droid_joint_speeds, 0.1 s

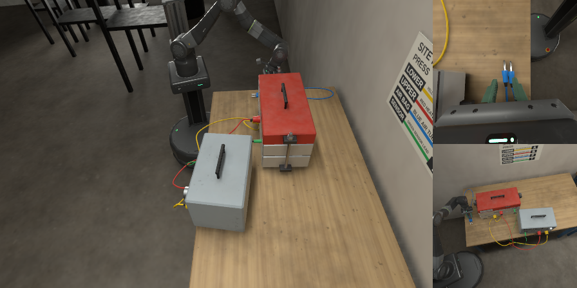R joints -57 56 66 -9 80 159, 438 394 913, -6 -39 -92, -99 16 0, 32. Torso joints 482. Base. Camera 1609 -8 1800, -68 5 -73, 19 98 -10

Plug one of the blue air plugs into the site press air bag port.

[0.01, 0.01, -0.02, 0.00, 0.00, -0.01, 0.71, -0.001, 0.000, 0.000, 0.00]
